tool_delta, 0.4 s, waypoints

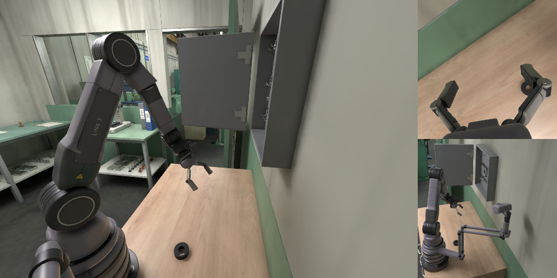R -16 340 473, 60 74 -30, -48 3 -87, 92. Camera 607, 0 35 94, 100 0 0

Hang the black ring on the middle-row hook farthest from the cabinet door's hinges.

R378557563487486512500
